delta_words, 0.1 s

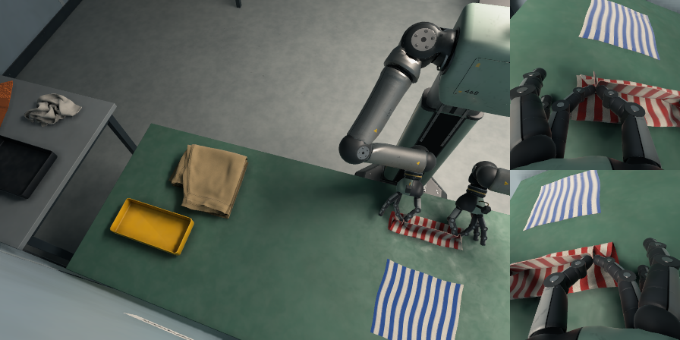R 436 1233 430, -22 57 -79, -91 16 37, 0, tips 0 -12 146, 23 77 145, 0 4 148, -23 77 146. L 617 1234 364, -34 57 -74, -94 -17 31, 0, tips 0 11 146, 23 -78 145, 0 -6 147, -23 -78 145. Base. Camera 1280, -9 88 47, 100 10 0

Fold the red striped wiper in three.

R left 1 away 1t500512494i500504499m500481489r500503498 L right 0t500488494i500497499m500518490r500497498 B500500500
